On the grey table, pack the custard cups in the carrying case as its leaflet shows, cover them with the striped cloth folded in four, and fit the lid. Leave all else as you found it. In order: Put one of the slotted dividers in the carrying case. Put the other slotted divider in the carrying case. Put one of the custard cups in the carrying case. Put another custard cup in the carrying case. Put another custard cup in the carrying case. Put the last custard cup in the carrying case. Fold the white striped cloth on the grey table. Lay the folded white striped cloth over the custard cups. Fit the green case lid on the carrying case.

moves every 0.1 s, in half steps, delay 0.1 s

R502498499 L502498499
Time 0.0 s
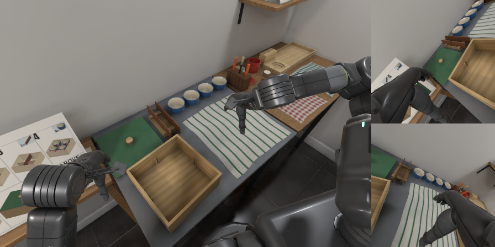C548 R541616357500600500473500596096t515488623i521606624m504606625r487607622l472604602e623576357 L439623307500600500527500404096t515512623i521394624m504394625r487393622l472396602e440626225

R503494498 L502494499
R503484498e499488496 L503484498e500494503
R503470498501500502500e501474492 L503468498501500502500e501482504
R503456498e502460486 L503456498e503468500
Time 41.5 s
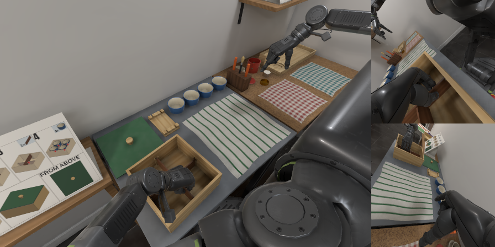C548 R599612429500600500401500484072t515488623i515605624m506544575r490540568l479539560e675555382 L496660311504600506415506448001t516461624i521444626m504447625r488449621l472448610e451578233

Lt500501500i500498500m500498500r500498500l500498500
R493498500 Lt500502500i500498500m500497500r500497500l500497500
R476502499500502500500 Lt500502500i500497500m500497500r500497500l500497500
R451508498500506500500 L497492500t500507500i500494500m500493501r500492500l500492500
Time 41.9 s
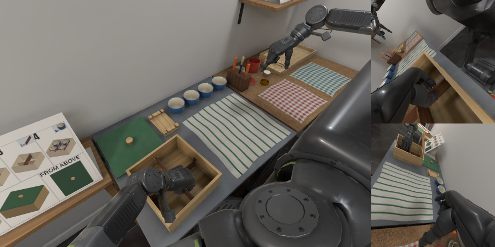C548 R598612429500600500401500484072t515488623i515605624m506544575r490540567l479539560e675555382 L496660311504600506415506448005t516463625i521442626m504444625r487447621l472446610e451578233

R425514496500508500500 L497476500t500509500i500492500m500490501r500490500l501490500
R405520496500512500500 L497452500t499508500r500491500l500490500
R391522495500514500500 L496430499m500495500r500492500l501493500
R386522494500516500500 L486414499501498498500l500494500
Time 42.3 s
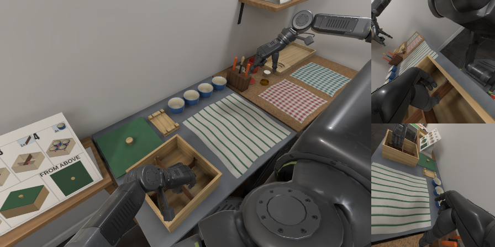C548 R582615429500600499400500491072t515488623i515605624m506544575r490540566l479539560e669559388 L496654311504600506415506448022t515472625i521434626m504435626r487437621l473436610e451576232

R386520494502518501500 L464412495498494499500
R386522494502518501500 L440418493498488499500
R385522493502520501500 L416432489497480500500
R385522493500520500500 L400444487497474500500
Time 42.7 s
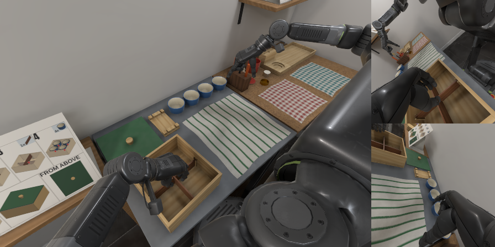C548 R559620428500600499400500503072t515488623i515605624m506544575r490540566l479539560e656568398 L487637310504600506418507443024t515473625i521434626m504434626r487433621l473431610e453569224

R384522495502520501500 L392450484496472502500
R388522496503520500500 L391452485496470502500
R388524496502520501500 L392452486496468502500
R388522496500520500500 L392452486496466502500
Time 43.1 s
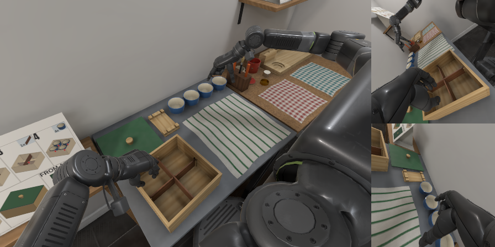C548 R536625427500600500401500517072t515488623i515605624m506544575r490540566l479539560e638576406 L465627307502600504431504427024t515473625i521434626m504434626r487433621l473431610e456563216

R388524496500520500500 L395452486496468502500
R388524496500518500500 L395452486496470502500
R388524496502516501500 L400454487497472500500
R392526496502516501500 L411458488497478500500
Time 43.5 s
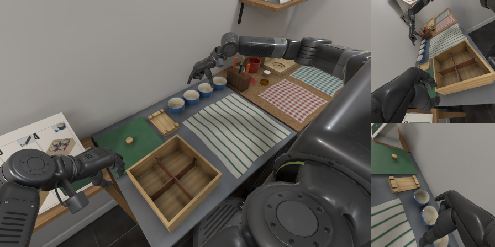C548 R512630426500600499404501529072t515488623i515605624m506544575r490540566l479539560e616582409 L444617304501600501449502414024t515473625i521434626m504434626r487433621l473431610e458561214

R397538497502514501500 L433468492499484502500
R406552502502512501500 L459478494499490502500
R422564507 L482488497
R443568509
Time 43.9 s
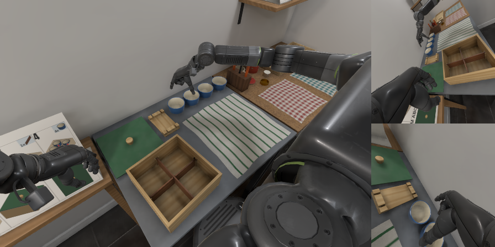C548 R491639426500600500407500538072t515488623i515605624m506544575r490540566l479539560e594587405 L431612302501600501458501409024t515473625i521434626m504434626r487433621l473431610e457561215

R464560511e446514475
R483542510
R495520506
hold
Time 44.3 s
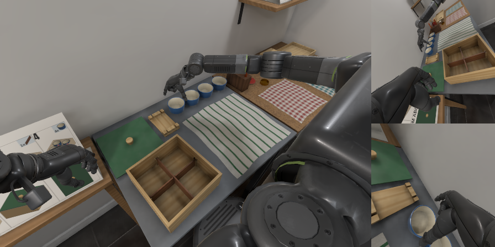C548 R484649427500600500408500538072t515488623i515605624m506544575r490540566l479539560e582590400 L431612302501600501458501409024t515473625i521434626m504434626r487433621l473431610e457561216

hold
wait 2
R506498499
R507498500 L504496501
L506496502
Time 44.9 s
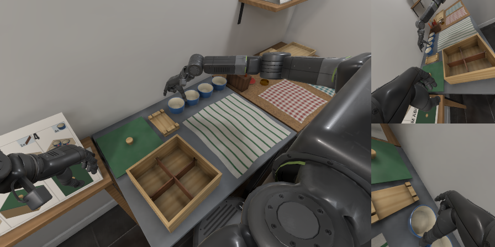C548 R484650427500600500408500538072t515488623i515605624m506544575r490540566l479539560e582590400 L431612302501600501458501409024t515473625i521434626m504434626r487433621l473431610e457561216

hold
hold
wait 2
Lt500503500i500496500m500499500
L503498500t500513502i501484502m500490502r501509495l500503499
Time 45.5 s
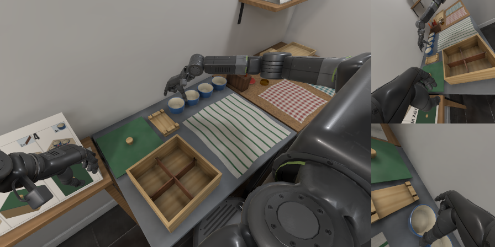C548 R484650428500600500408500538072t515488623i515605624m506544575r490540566l479539560e582590400 L431612303501600501458501409024t515473625i521434626m504434626r487433621l473431610e457561216

Lt500527501i502471501m501476502r502522480l504519491
Lt500534499i502468499m502467501r502527458l506528474
Lt500528497m502470498r500517457l506527459
Li501487497m501481497r500504469l502512460
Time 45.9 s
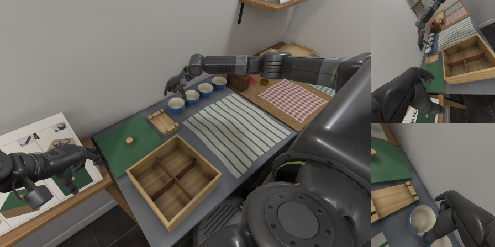C548 R484650428500600500408500538072t515488623i515605624m506544575r490540566l479539560e582590400 L431612303501600501458501409082t515502626i523402627m506407628r488460591l478455593e457561216

Lr501498486l500502476
Lr501500493
Lr501500496l500499497
hold
